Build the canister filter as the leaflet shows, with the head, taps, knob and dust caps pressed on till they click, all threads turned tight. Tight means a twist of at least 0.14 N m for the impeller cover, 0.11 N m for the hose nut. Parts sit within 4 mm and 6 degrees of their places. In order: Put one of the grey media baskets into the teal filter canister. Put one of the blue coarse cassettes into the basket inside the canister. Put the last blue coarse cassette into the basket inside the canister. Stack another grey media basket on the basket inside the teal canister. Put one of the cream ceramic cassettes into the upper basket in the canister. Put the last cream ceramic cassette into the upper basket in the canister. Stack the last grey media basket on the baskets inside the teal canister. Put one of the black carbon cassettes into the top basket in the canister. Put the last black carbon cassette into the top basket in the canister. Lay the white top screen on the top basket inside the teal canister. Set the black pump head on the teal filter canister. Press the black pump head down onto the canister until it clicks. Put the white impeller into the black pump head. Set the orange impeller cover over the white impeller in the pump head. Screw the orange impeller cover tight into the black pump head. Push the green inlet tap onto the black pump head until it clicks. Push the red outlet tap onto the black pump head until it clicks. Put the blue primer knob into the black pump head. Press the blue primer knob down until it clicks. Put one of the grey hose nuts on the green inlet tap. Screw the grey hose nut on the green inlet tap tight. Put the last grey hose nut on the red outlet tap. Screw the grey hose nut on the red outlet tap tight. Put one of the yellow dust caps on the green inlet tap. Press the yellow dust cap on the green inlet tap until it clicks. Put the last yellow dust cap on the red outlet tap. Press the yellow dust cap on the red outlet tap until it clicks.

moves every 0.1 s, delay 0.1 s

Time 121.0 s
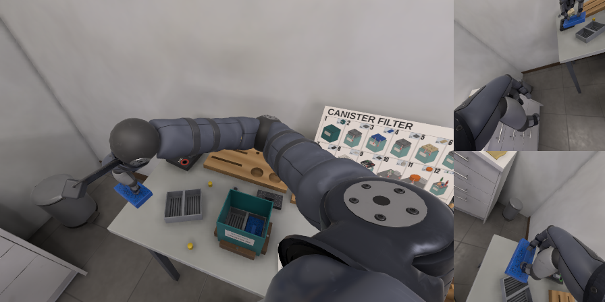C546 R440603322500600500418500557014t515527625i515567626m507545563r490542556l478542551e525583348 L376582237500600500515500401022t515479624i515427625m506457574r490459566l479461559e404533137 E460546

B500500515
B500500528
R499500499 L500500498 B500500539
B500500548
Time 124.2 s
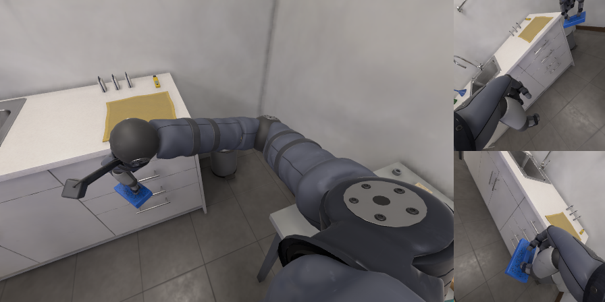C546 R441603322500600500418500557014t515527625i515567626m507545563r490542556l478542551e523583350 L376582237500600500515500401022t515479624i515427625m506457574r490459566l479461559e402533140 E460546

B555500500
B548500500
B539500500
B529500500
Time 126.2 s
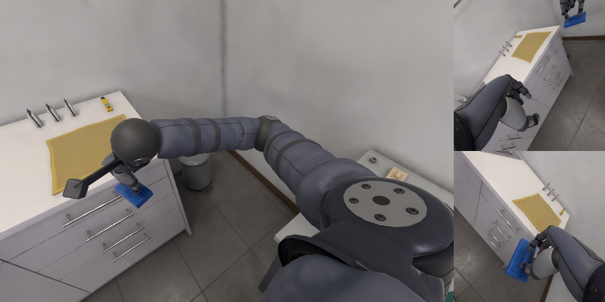C546 R441603322500600500418500557014t515527625i515567626m507545563r490542556l478542551e529583348 L376582237500600500515500401022t515479624i515427625m506457574r490459566l479461559e402533140 E460546

L501500501 B500500433
B500500430
B500500427
B500500424
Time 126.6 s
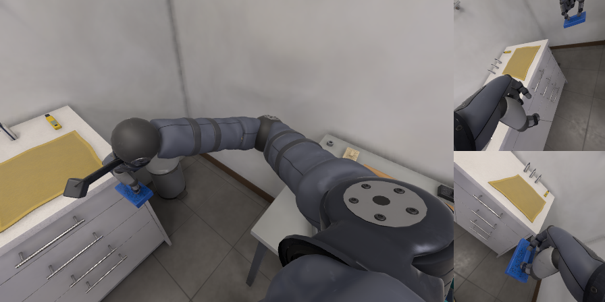C546 R441603322500600500418500557014t515527625i515567626m507545563r490542556l478542551e530583347 L376582237500600500515500401022t515479624i515427625m506457574r490459566l479461559e401533141 E460546

B500500422
B500500420
B500500418
B500500416
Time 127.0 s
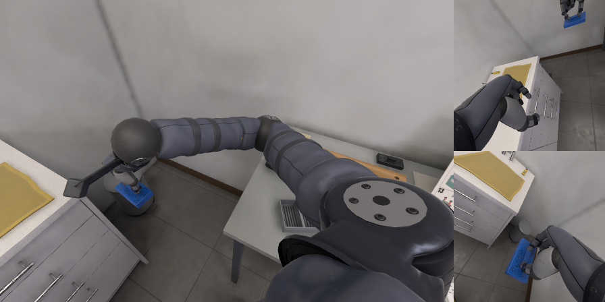C546 R441603322500600500418500557014t515527625i515567626m507545563r490542556l478542551e530583347 L376582237500600500515500401022t515479624i515427625m506457574r490459566l479461559e401533141 E460546

B500500416
B500500415
B500500414
R501499500 B500500414
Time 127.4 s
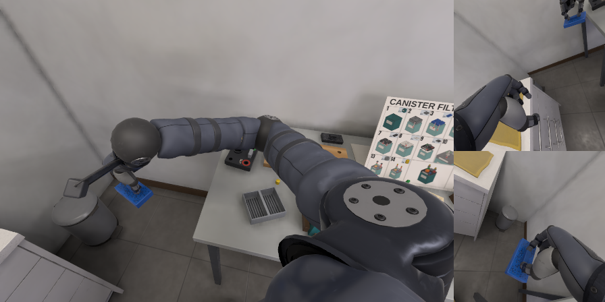C546 R441603322500600500418500557014t515527625i515567626m507545563r490542556l478542551e530583347 L376582237500600500515500401022t515479624i515427625m506457574r490459566l479461559e401533141 E460546

B500500414
B500500415
B500500416
B500500417
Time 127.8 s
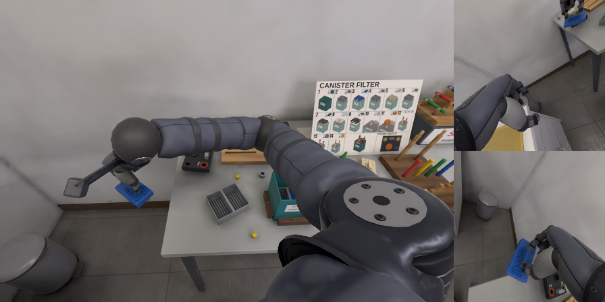C546 R441603322500600500418500557014t515527625i515567626m507545563r490542556l478542551e530583347 L376582237500600500515500401022t515479624i515427625m506457574r490459566l479461559e401533141 E460546

B500500418
B500500420
B500500423
B500500426
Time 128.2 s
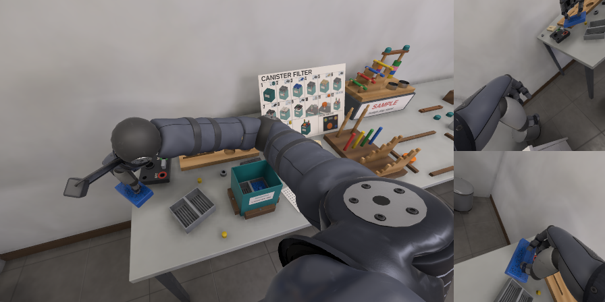C546 R441603322500600500418500557014t515527625i515567626m507545563r490542556l478542551e530583347 L376582237500600500515500401022t515479624i515427625m506457574r490459566l479461559e401533141 E460546

B500500428
R500500499 B500500431
B500500434
B500500438
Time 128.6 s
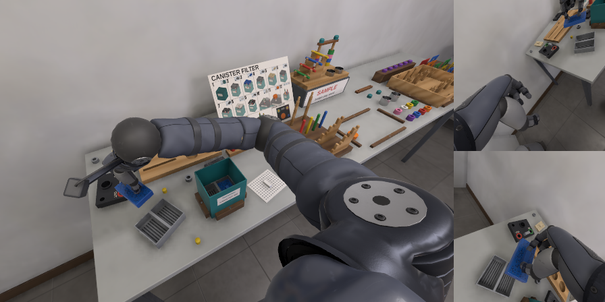C546 R441603322500600500418500557014t515527625i515567626m507545563r490542556l478542551e529583348 L376582237500600500515500401022t515479624i515427625m506457574r490459566l479461559e402533140 E460546

B500500442
Rt502511497r500501500 B500500446
B500500450
L500500499 B500500455
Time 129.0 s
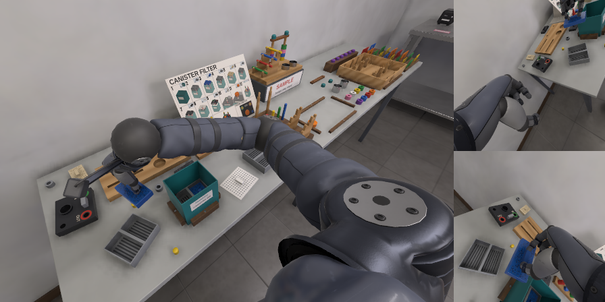C546 R441603322500600500418500557014t516527624i515567625m507545563r490543556l478542551e528583348 L376582237500600500515500401022t515479624i515427625m506457574r490459566l479461559e402533140 E460546

B500500460
B500500464
B500500469
R499500499 B500500474
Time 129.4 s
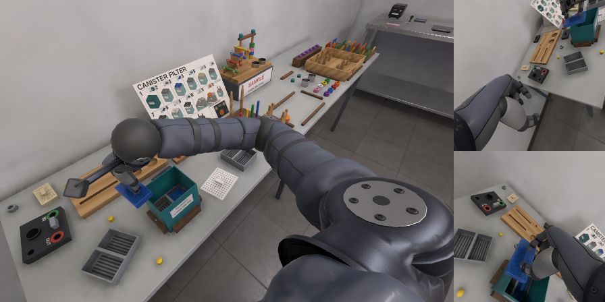C546 R441603322500600500418500557014t516526624i515566625m507545563r490543556l478542551e527583348 L376582237500600500515500401022t515479624i515427625m506457574r490459566l479461559e403533139 E460546

B500500479
L500500499 B500500484
B500500489
L500500499
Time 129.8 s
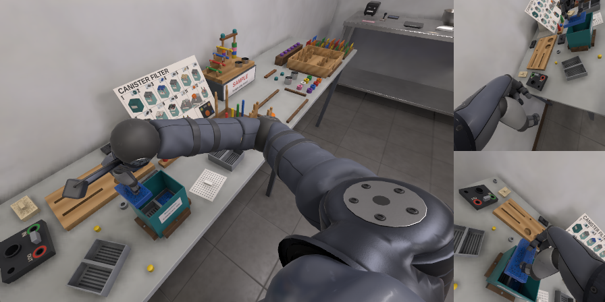C546 R441603322500600500418500557014t516526624i515566625m507545563r490543556l478542551e526583348 L376582237500600500515500401022t515479624i515427625m506457574r490459566l479461559e404533138 E460546

hold
hold
hold
hold
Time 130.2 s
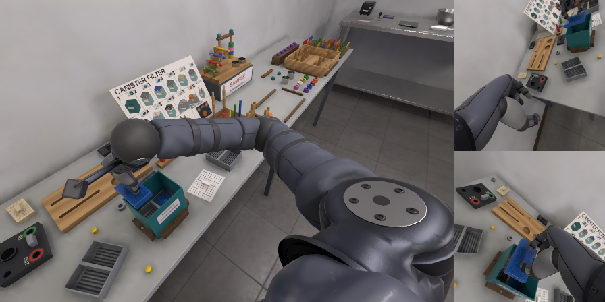C546 R441603322500600500418500557014t516526624i515566625m507545563r490543556l478542551e525583348 L376582237500600500515500401022t515479624i515427625m506457574r490459566l479461559e404533138 E460546

hold
R506507503500501500500
R510514505500502500500t500511498
R508519504500502500500
